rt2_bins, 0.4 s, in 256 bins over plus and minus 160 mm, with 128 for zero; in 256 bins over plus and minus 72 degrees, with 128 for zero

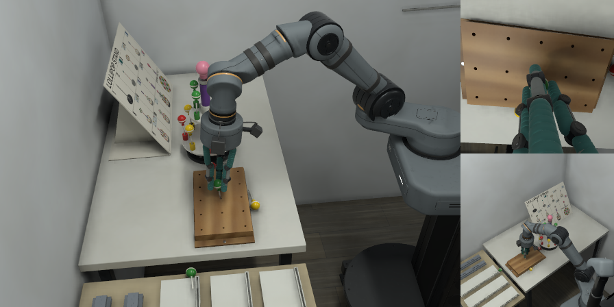R 630 122 84, 11 5 -99, 83 -55 6, 24. Base. Camera 522 1007 906, 6 -77 -63, -100 -4 -4

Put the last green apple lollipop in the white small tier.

0 128 127 142 128 128 128 223 128 128 128
